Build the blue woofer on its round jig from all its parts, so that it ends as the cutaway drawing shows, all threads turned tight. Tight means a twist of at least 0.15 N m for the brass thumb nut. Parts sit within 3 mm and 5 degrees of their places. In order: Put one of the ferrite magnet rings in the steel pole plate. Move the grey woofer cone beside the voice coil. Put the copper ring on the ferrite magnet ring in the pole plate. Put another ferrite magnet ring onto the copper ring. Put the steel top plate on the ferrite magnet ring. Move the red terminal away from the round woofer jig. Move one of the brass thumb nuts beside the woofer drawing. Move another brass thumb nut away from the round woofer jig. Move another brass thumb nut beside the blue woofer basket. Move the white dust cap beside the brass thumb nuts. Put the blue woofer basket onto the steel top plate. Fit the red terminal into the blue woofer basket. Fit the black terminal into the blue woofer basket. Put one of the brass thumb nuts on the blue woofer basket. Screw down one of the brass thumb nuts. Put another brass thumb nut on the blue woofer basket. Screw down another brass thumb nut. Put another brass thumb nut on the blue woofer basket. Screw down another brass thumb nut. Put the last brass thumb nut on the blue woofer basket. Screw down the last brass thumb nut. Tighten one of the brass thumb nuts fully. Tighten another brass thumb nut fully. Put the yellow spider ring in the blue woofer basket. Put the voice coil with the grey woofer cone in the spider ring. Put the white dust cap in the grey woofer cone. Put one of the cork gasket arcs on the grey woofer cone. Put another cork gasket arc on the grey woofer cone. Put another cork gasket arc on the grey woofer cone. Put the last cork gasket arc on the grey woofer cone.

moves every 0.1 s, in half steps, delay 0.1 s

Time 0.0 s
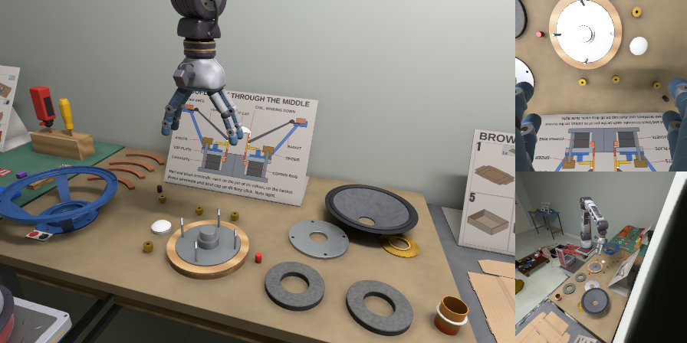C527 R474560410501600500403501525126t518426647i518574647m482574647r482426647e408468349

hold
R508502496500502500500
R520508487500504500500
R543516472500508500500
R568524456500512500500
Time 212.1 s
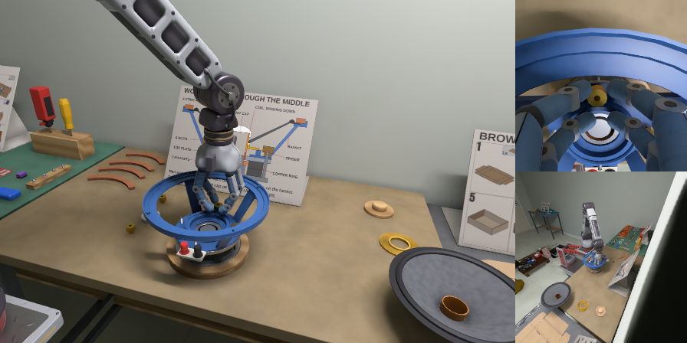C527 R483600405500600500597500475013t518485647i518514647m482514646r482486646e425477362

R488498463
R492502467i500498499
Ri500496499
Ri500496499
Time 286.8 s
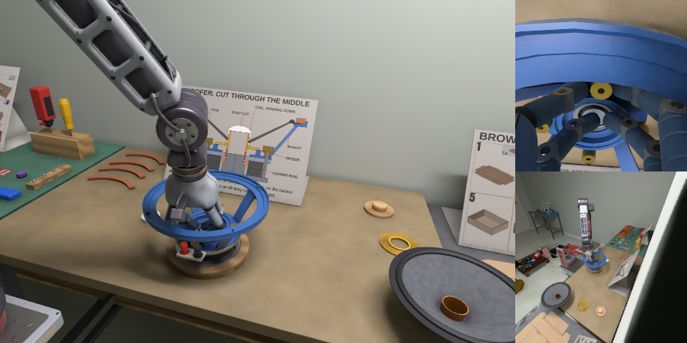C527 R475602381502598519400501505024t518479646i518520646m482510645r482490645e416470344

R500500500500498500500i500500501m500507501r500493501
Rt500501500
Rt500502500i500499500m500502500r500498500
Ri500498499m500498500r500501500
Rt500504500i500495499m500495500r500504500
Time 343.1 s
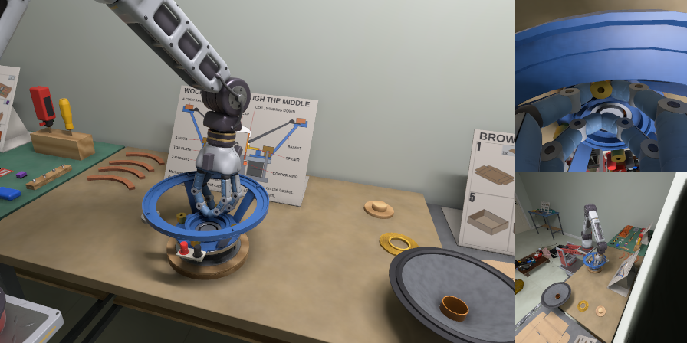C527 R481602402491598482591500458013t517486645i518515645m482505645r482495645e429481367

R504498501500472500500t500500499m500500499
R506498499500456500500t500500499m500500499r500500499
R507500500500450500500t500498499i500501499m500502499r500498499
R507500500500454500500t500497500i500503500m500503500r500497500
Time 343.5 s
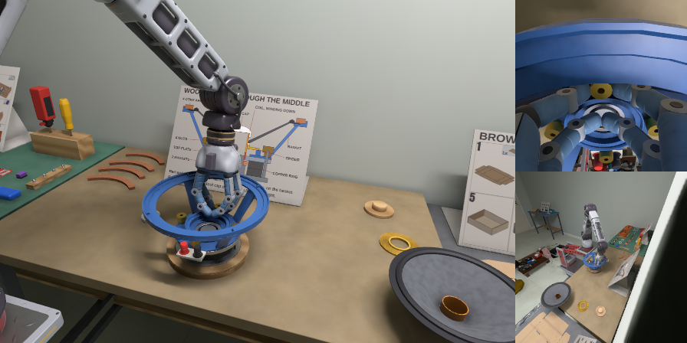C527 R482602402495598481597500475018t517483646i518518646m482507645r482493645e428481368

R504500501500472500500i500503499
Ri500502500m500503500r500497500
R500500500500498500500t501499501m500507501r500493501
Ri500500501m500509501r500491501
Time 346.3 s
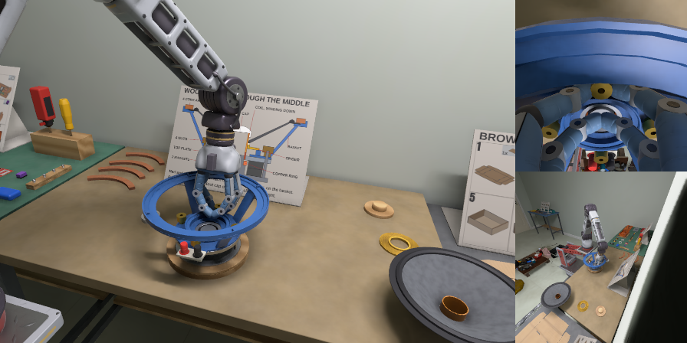C527 R481602402495598481596500474013t518487646i518515645m482504645r482495645e428481368

R499500504501524498500
hold
hold
hold
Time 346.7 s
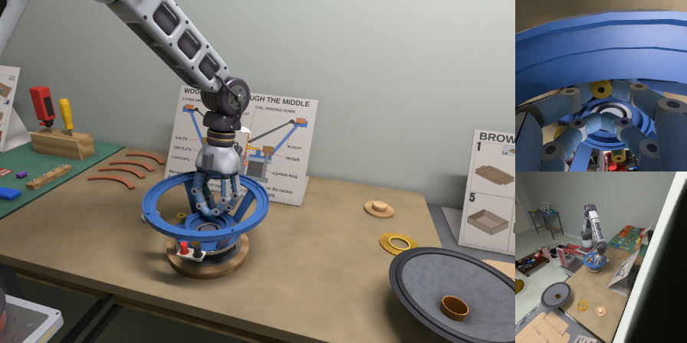C527 R480602402492598482590500457012t517487646i518515645m482504645r482495645e429481367

Rt501517492i500475488m500476486r500524486
R503498502t501500500i500499500m500499500r500501500
Rt500499500i500500501m500501500r500499500
Ri500501500
Rt500501499r500500499
Rt500501499i500500499m500500499
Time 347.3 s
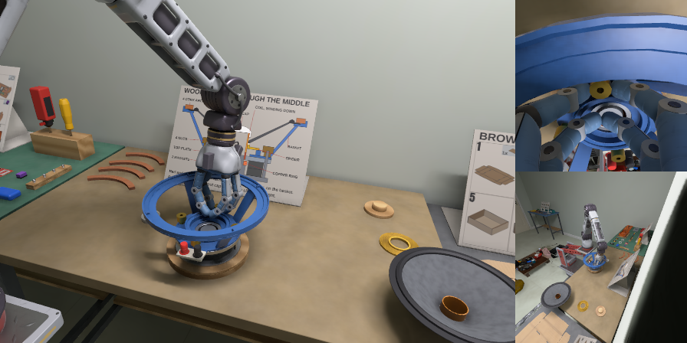C527 R481602402492598482590500457018t517483646i518517646m482507646r482493646e429481367

Rt500497499i500504499m500504499r500496499
R500500500t501494500i500507500m500509500r500491500
Rt502494500m500512501r500489501
Rt501497501i500502501r500491501
R500494500t501501501r500495501
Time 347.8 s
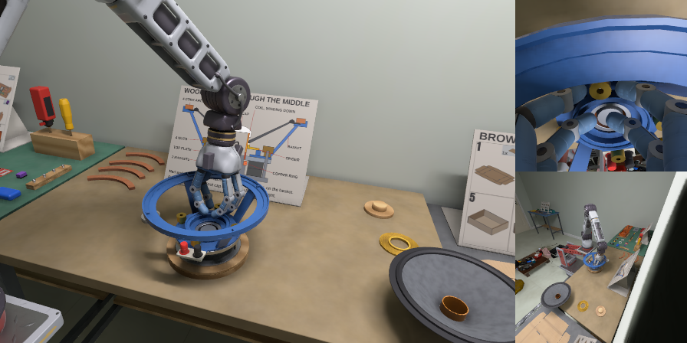C527 R481602402492598482590500457029t518478646i518523646m482514646r482485646e429481367

R501482498504500498500t500503500i500498500
R507474490513508492500t500503500i500497500
R516476482526522485500r500499500
R521484478528540483500
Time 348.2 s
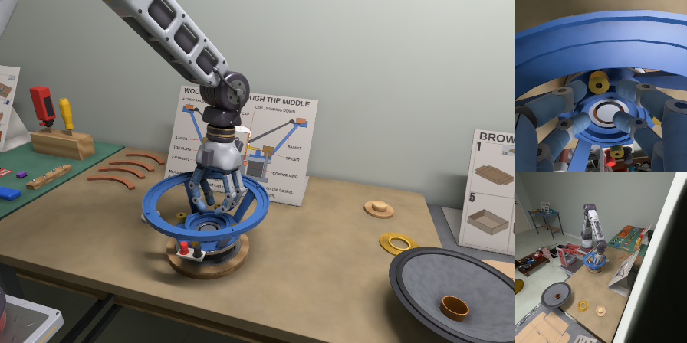C527 R481599402494599486589499455026t518479646i518522646m482520647r482481647e427479364

R521492478516560489500
R519498482504574498500
R516500482500578500500
R513500480500578500500
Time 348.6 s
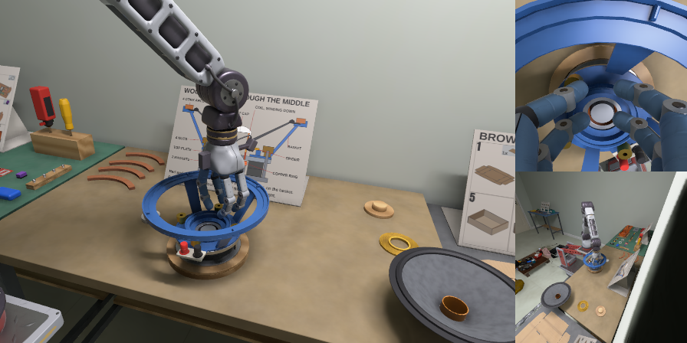C527 R486597398500600500565500424024t518480647i518520646m482520647r482480647e424476358

R510500477498576499500
R506500475499576502500
R505500474499578502500
R505500476500570500500
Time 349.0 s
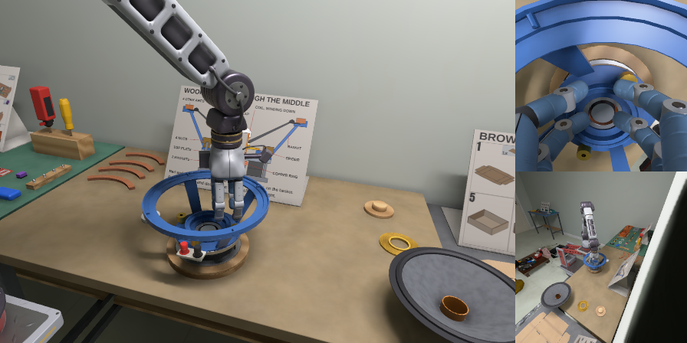C527 R488597393499600500515500401024t518480647i518520646m482520647r482480647e425476356

R503500482498552499500
R503500490498532499500
R501500496500514500500
hold
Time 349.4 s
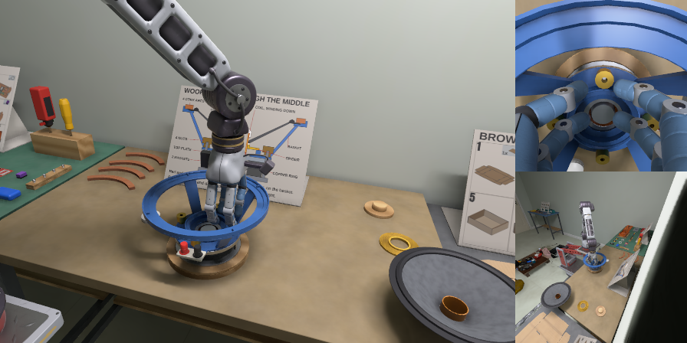C527 R489597389500600500476500403024t518480647i518520646m482520647r482480647e425475354

hold
hold
R501512496501492506500
R502524494502484514500
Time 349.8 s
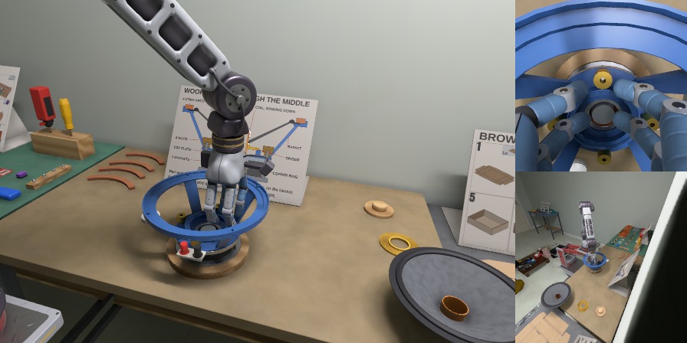C527 R489597389499600500475500403024t518480647i518520646m482520647r482480647e425475354

R503522492504480521500
R504510495506478522500
R502508497504478518500
R501512498500480513500
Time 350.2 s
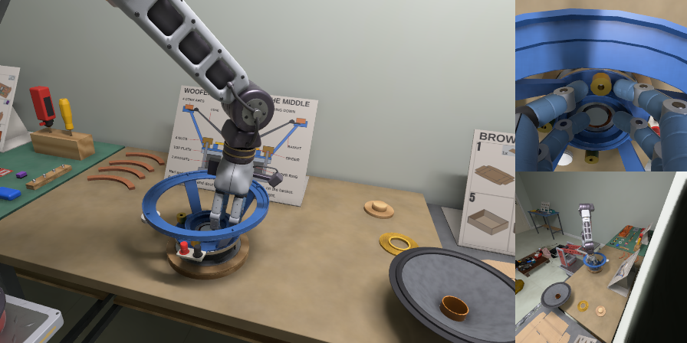C527 R489601388485599502490500401024t518480647i518520646m482520647r482480647e432479355

R501510498
R501504498500496503500
hold
hold
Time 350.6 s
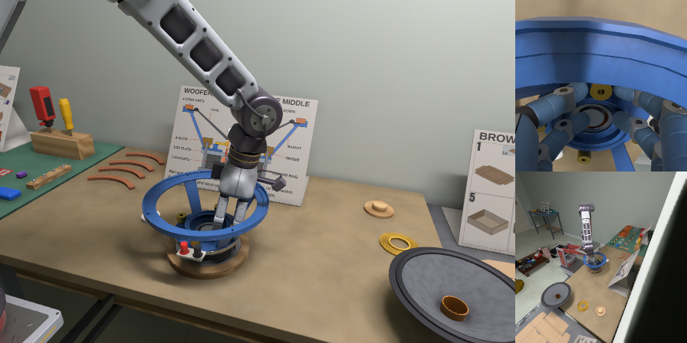C527 R489602388481598501497500400024t518480647i518520646m482520647r482480647e435481356

Rt500502500i500499500m500498500r500502500
Rt500505500i500496500m500495500r500505500
Rt500505500m500495500
Rt500505500i500496500m500495500r500505500
Rt500499500i500501500m500495500r500505500
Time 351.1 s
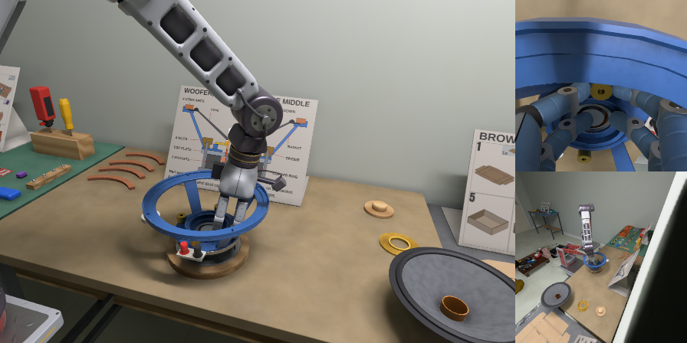C527 R489602388481598501497500400018t518484647i518518647m482515647r482484647e435481356

Rm500495500r500505500
Rm500495500r500505500
Rm500495500r500505500
Rt500501500m500495500r500505500
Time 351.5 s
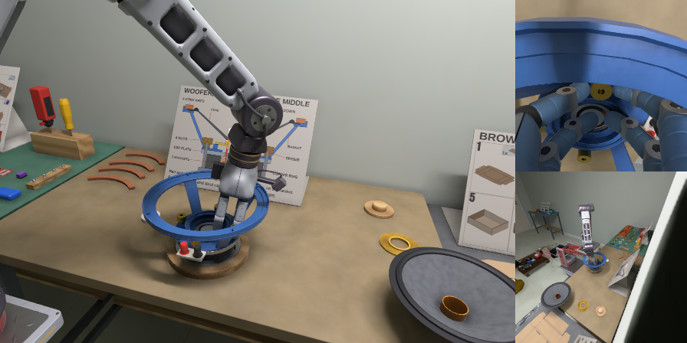C527 R489602388481598501497500400020t518482647i518519646m482510647r482490647e435481356

Rm500495500r500505500
Rt500508497i500490496m500490495r500510495
Rt500522490i500471486m500473483r500527483
Rt500532481i500458473m500460467r500540468
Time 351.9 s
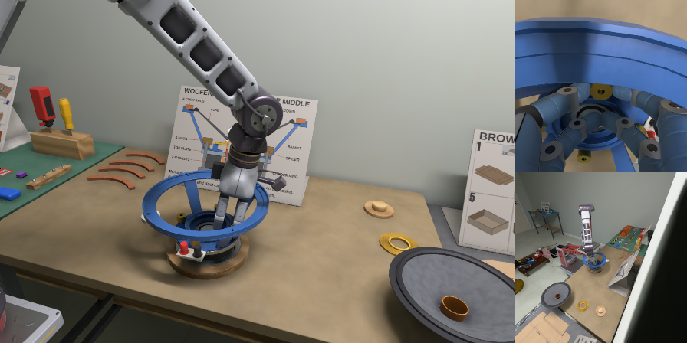C527 R489602388481598501497500400016t518484646i518517646m482505646r482494646e435481356

R500500500t500533479i500456470m500458464r500542465
hold
R500498500498502499500t500532480m500459466
R500498500498516499500
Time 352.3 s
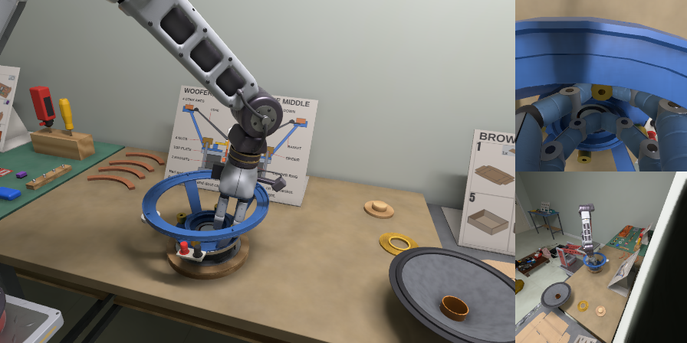C527 R489603388481598501497500400013t518486645i518516645m482504645r482495645e436481356

R500498503500530500500
R500498503500536500500
R499498504500538500500
R499498504500540500500
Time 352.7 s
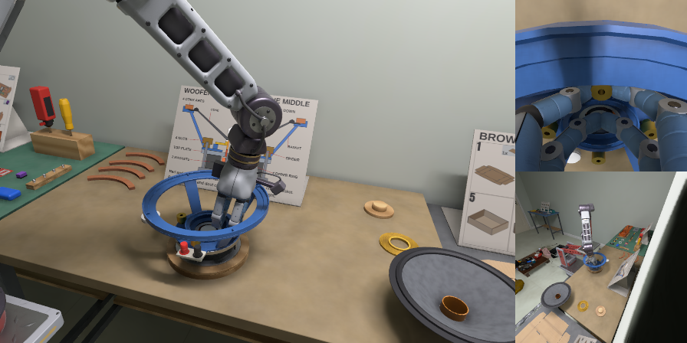C527 R489602389482598504477500403013t518486645i518515645m482504645r482495645e435481355

R500498503500538500500
R499498502500526500500
hold
R498498499
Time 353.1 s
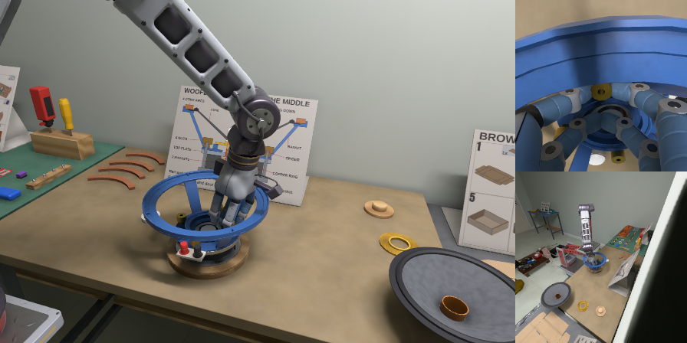C527 R490602389483598508457500410013t517486645i518515645m482504645r482495645e435480354

hold
Rt501525486i500465480m500467476r500533476
Rt500509496i500487495m500487494r500513494
R497498500500500500500t500499500i500500501m500500501r500501500
R497498500500494500500i500501500m500501500r500499500
R498498499500486500500
R498500496500472500500t500500499i500500499r500500499
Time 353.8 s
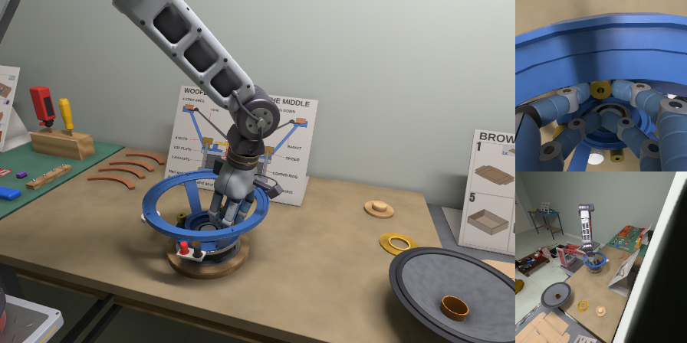C527 R489602389483598508460500409018t517484646i518518646m482507646r482493646e434480354

R498500493500458500500t500498499i500502499m500502499r500498499
R499500494500450500500t500495500i500505500m500506500r500494500
R499502494500454500500t501494501i500506501m500511501r500490501
R500502497500470500500t501497501i500503501m500511501r500490501
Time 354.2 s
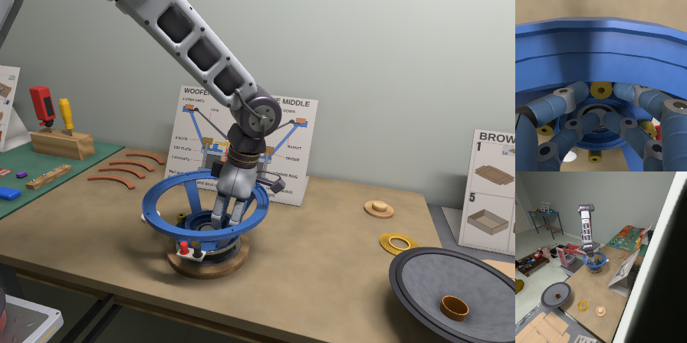C527 R489602388481598502488500401025t517480646i518521645m482510646r482489645e435480355

hold
Rt500502500i500499500r500496500
Rt500502500i500498500
Rt500501500i500499500m500498500r500501500
Rt500504500i500497500m500495500r500504500
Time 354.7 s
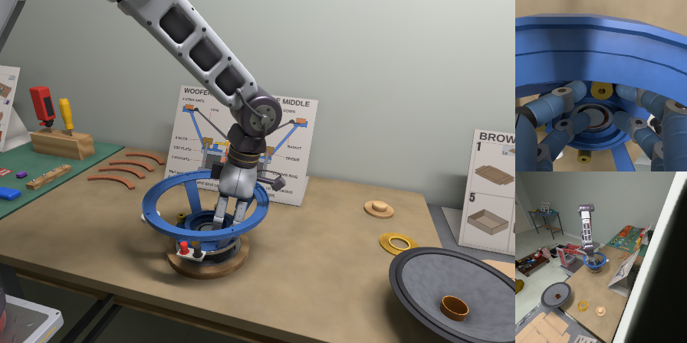C527 R489602388481598501497500400027t518479646i518522646m482519646r482480646e435481356

Rt500504500i500496500
Rt500504500m500495500r500504500
Rt500504500i500496500m500495500r500504500
Rt500504500i500501500m500495500r500504500
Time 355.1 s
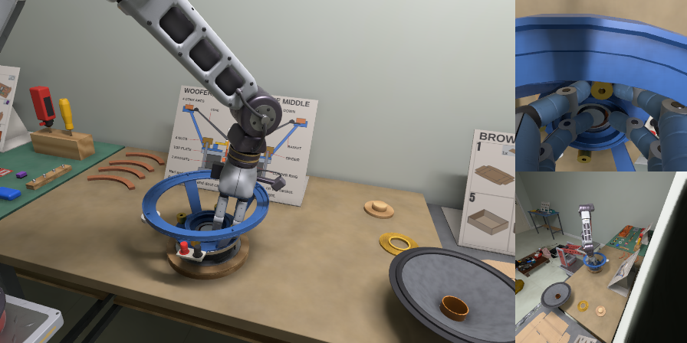C527 R489602388481598501497500400019t518483646i518519646m482515647r482484646e435481356

Rt500499500m500495500r500504500
Rt500499500m500495500r500504500
Rm500495500r500504500
Rm500495500r500504500
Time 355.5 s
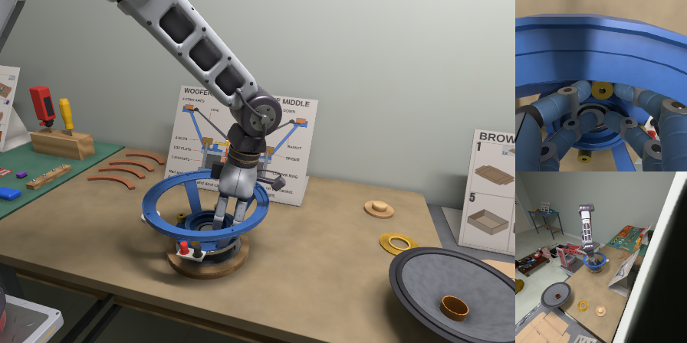C527 R489602388481598501497500400020t518483647i518520646m482509647r482489646e435481356

Rr500505500
Rr500505500
Rt500508497i500490497m500489495r500510495
Rt500521490i500471487m500471482r500527483
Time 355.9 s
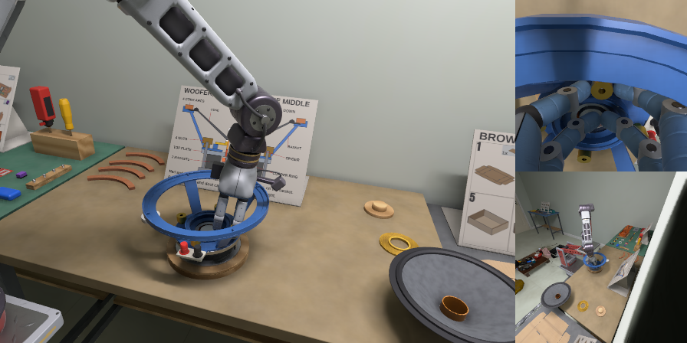C527 R489602388481598501497500400020t518483647i518520646m482506647r482492647e435481356

Rt500530483i500459476m500459468r500539470
Rt500529483m500460468
Rt500531481i500458472m500458464r500541467
R503498500500502500500t501532481i500457471m500457463r500542466
R502498501500516500500
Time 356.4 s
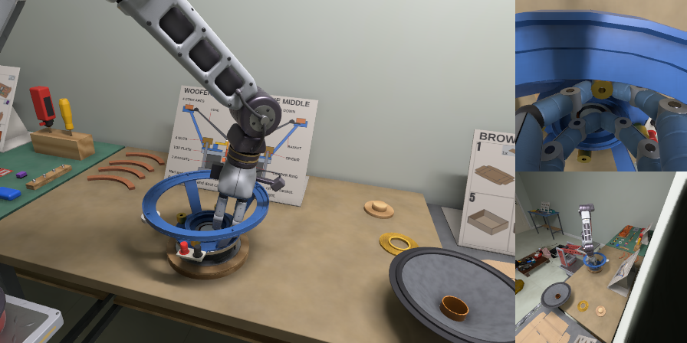C527 R489603388481598501497500400013t518487645i518516645m482503646r482494645e435481356

R503498502498530499500
R503498502498538499500
R503498502500540500500
R505498504500540500500
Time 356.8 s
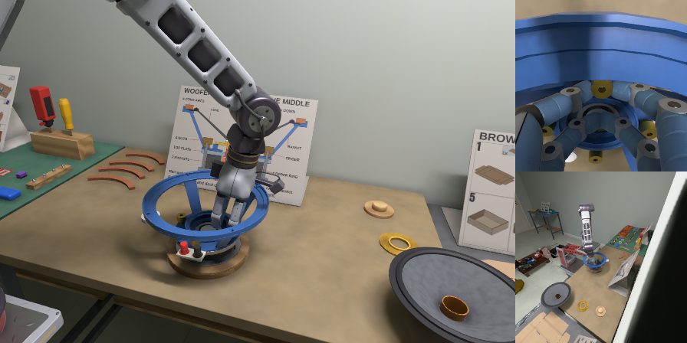C527 R489603389481598503480499402012t518487645i518515645m482503646r482494645e435481356

R505498504500538500500
R504498501501526498500
hold
hold
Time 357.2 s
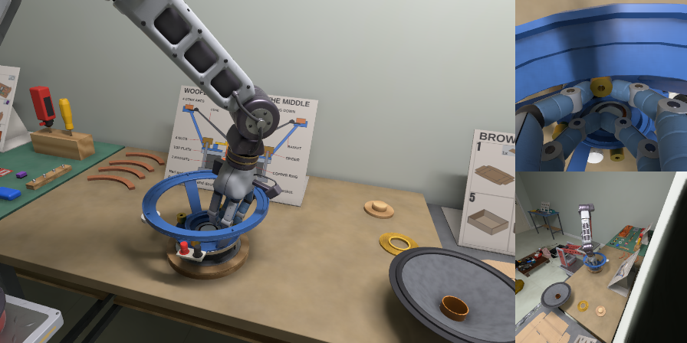C527 R488603390482598508458500409007t518489645i518512644m482503646r482495645e434480355

Ri500465475m500457463r500540468
R512498494498500499500
Rm500455462r500538470
R515498494t501519487i500471480m500460468r500533475
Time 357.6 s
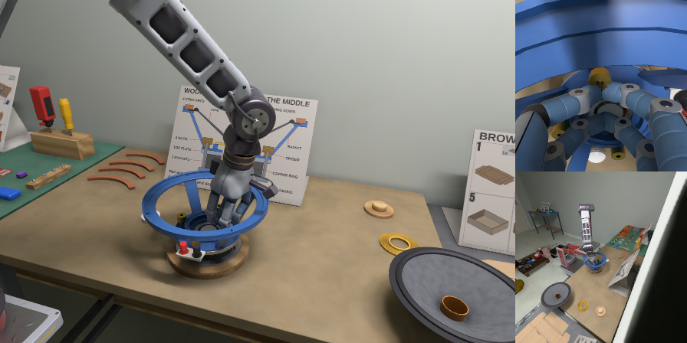C527 R487603390483598508457500410000t517496642i518506642m482503646r482499643e434480355

R518498493t501505497i500488494m500481487r500513492
R519498492498496499500t501489503i500508503m500507498r500489502
R519496492498492499500t501484504i500514504m500515499r500481503
R519496492500478500500t501481505i500518505m500513500r500483504
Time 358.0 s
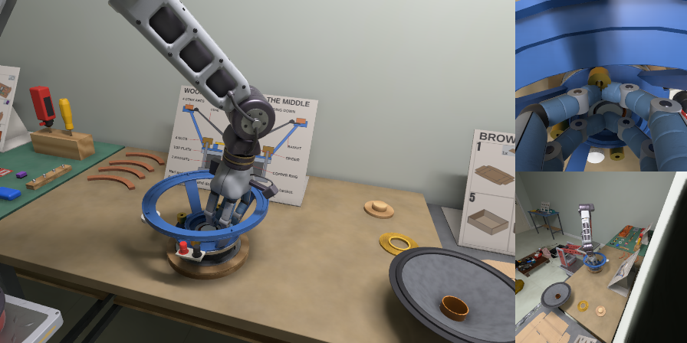C527 R487603390483598508458500409000t517492643i518507642m482508646r482494643e434480355

R514500491499460502500t502488502i500514503
R500502493499450502500t501497501i500506501r500496501
R498502493500450500500t500502500i500499500
R499500494500464500500
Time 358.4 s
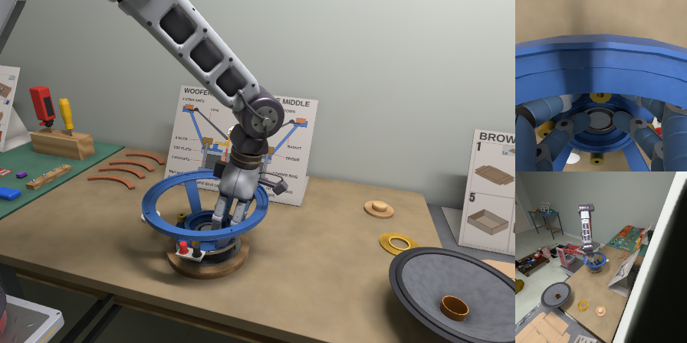C527 R490602388481598503485500401031t519477647i518524647m482520647r482481646e436481355

Rt500503499i500497499
R503500500i500498499
R503500500500498500500t500501500
hold
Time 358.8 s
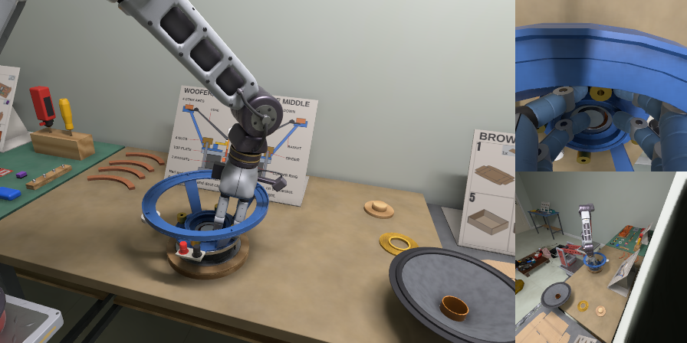C527 R489602387481598500496500400023t519480646i518519646m482520647r482480646e435481356

hold
Rt500503500i500497500m500497500r500503500
Rt500505500i500496501m500495500r500504500
Rt500505500r500504500
Rt500501500i500501500m500495500r500504500
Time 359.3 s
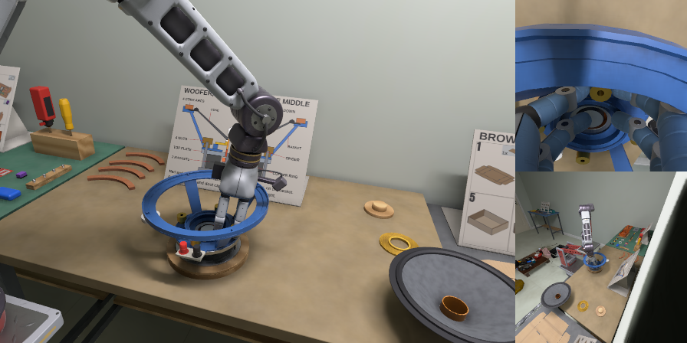C527 R490602387482598500497499400019t518483647i518517647m482517647r482482646e436481356

Rm500495500r500504500
Rm500495500r500504500
Rm500495500r500504500
Ri500501500m500495500r500504500
